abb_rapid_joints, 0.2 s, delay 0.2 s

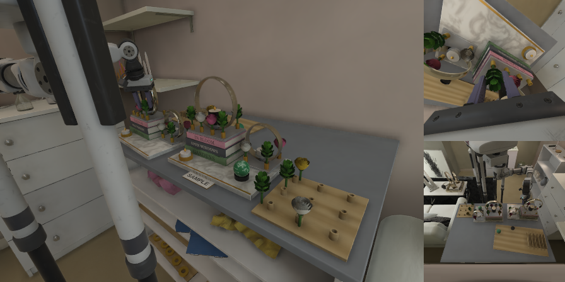R joints -81 90 80 133 97 91 117, 635 102 164, 25 6 -97, -21 98 0, 36. Torso joints 665. Base. Camera -133 -405 351, 88 26 -39, 25 -96 -7
MoveAbsJ [-80.8,89.6,80.1,132.5,97.0,91.1,116.9], vmax, fine, tool0;
g_MoveTo 35.7;
Set_torso [664.9];
Set_base [0.0,0.0,0.0];

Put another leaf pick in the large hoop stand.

MoveAbsJ [-80.8,89.5,80.3,132.6,97.3,90.9,116.8], vmax, fine, tool0;
g_MoveTo 49.5;
Set_base [0.1,0.1,0.0];
